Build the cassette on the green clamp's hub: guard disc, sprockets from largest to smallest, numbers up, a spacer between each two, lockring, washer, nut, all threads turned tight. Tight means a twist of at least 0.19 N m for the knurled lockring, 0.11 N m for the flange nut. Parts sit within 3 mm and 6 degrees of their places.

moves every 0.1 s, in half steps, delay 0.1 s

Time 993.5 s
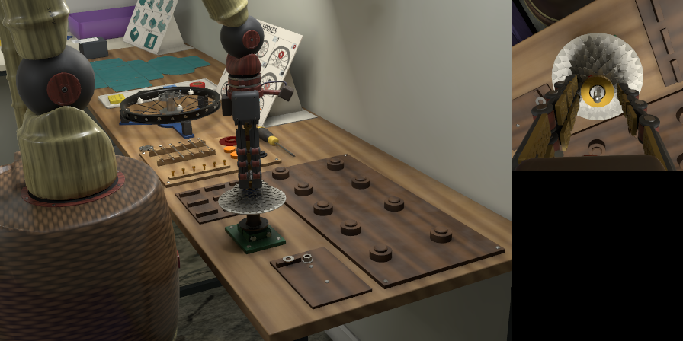C523 R490636572500600500485500599047e442477549

R500496498500496500463
R498496498500500500490
R498496498500500500490
R498496498500502500490
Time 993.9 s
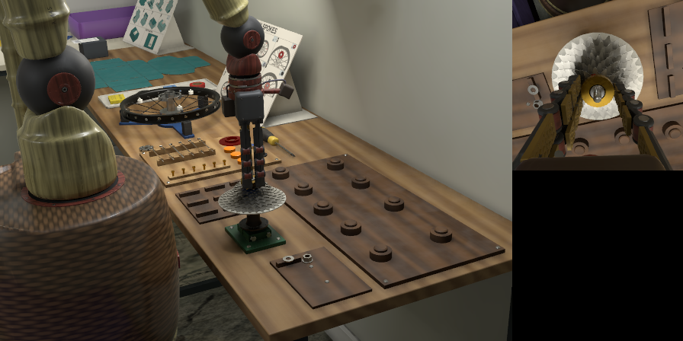C523 R490636572500600500480500598040e442477549

hold
hold
hold
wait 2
R498498498500544500500
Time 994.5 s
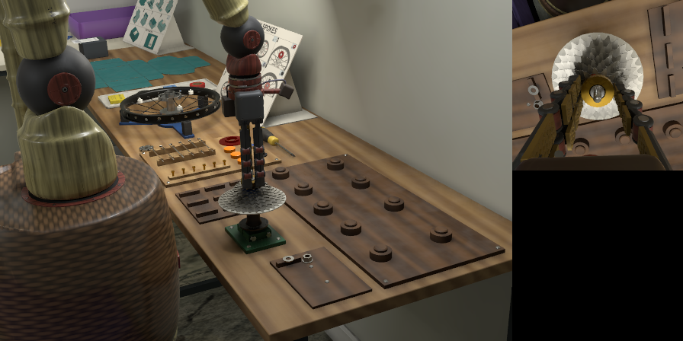C523 R490636572500600500481500598040e442477549

R498498498500590500500
R498498498500610500500
R498498498500612500500
R498498498500612500500
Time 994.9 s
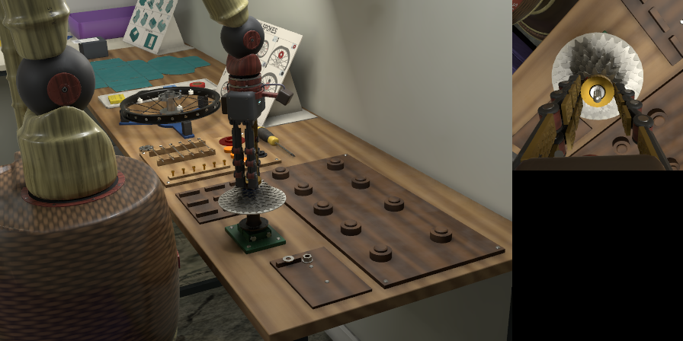C523 R490636572500600500549500587040e442477549

R498498498500612500500
R498498498500612500500
R498498498500612500500
R498498498500612500500
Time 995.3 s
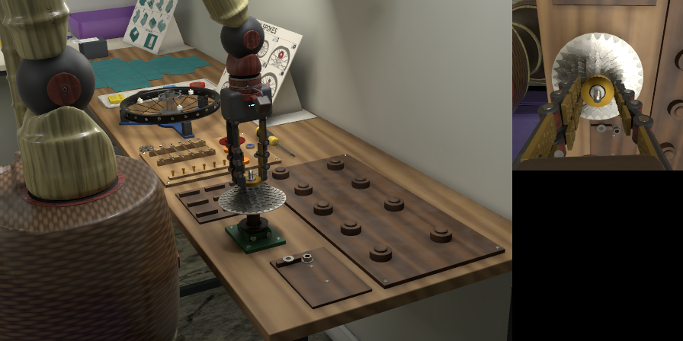C523 R490636572500600500597500525040e442477549

R498498498500612500500
R498498498500612500500
R500498498500612500500
R500498498500612500500
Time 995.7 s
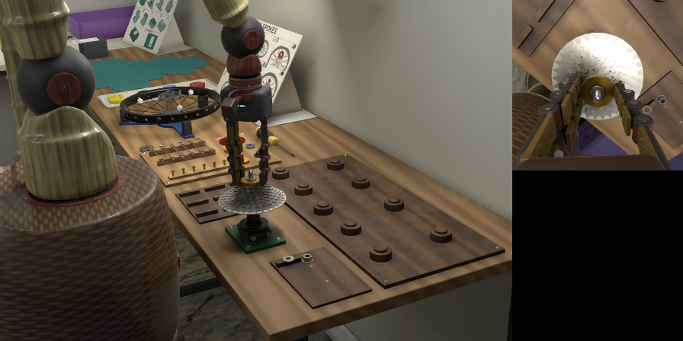C523 R490636572500600500590500456040e442477549

R500496498500610498500
R500496498500610498500
R500496498500608500500
R500496498500598500500
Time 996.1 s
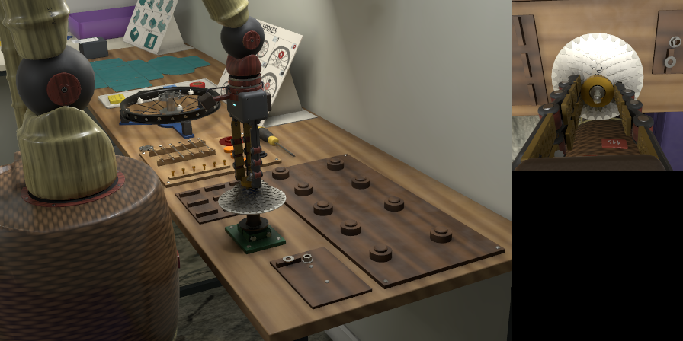C523 R490636572500600500531500405040e442477549

R500496498500584500500
R500496498500576498500
R500496498500574498500
R500496498500574500500
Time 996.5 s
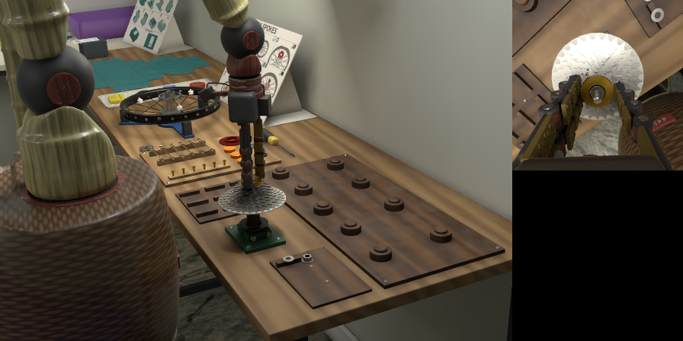C523 R490636572500600500465500407040e442477549

R500496498500572500500
R500498498500566500500
R500498498500556500500
R502498496500546500500
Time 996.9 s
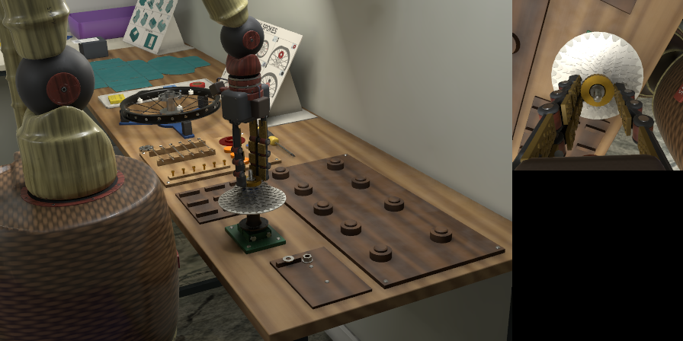C523 R490636572500600500430500428040e442477549

R500498496500536498500
R498498498502526498500
R498496500500516498500
R500496498500510500500
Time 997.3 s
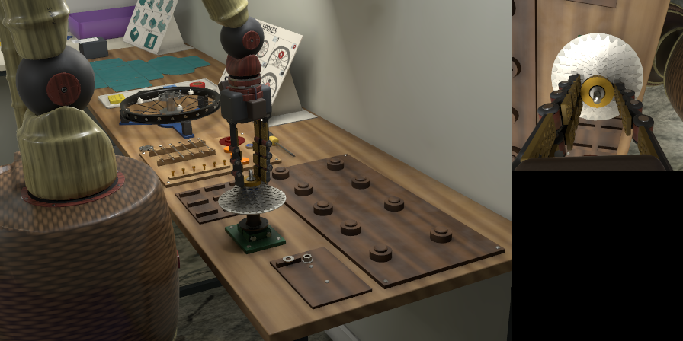C523 R490636572500600500416500446040e442477549

hold
hold
R500496498500500500510
hold
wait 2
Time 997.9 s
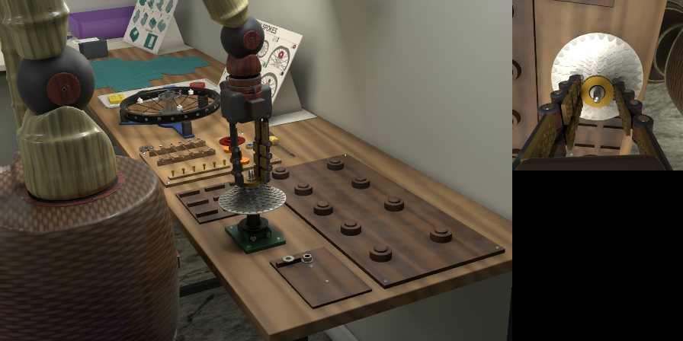C523 R490636572500600500415500448040e442477549

hold
hold
R498494496
R498468496
